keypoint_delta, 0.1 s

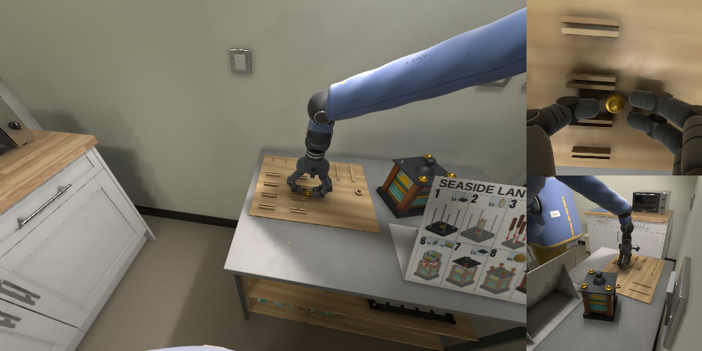R 170 591 543, 0 100 -1, 99 0 -16, 33, tips 0 -29 159, 15 27 161, -15 27 160. Base. Camera 611, 0 68 74, 100 0 0

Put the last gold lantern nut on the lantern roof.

R501508499504501501495501502t500500500i500500500m500499500
